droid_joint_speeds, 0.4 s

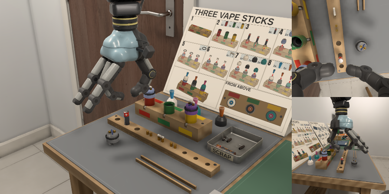R joints 16 45 55 117 -50 48 -108, 569 252 99, -4 -1 -100, -100 5 4, 21, tips 0 -23 158, 30 124 157, 0 21 160, -30 123 158. Torso joints 499. Camera 145 -393 448, 54 73 -42, 79 -61 -3

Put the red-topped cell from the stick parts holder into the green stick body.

[-0.09, 0.05, -0.09, 0.02, -0.09, -0.09, 0.10, 0.86, 0.000, 0.000, 0.000, 0.000, 0.000, 0.000, 0.000, 0.000, 0.000, 0.000, 0.000, 0.000, 0.000]
